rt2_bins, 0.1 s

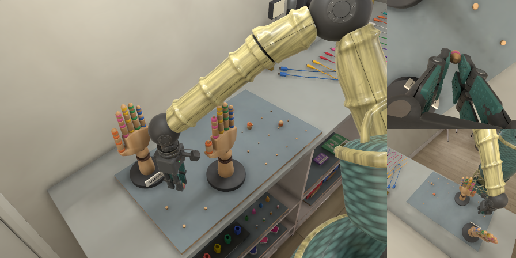R 599 98 100, 0 0 -100, -59 81 0, 15. Camera 26 308 892, 64 -33 -69, -54 -83 -11

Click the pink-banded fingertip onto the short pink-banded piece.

0 128 125 143 128 128 141 254
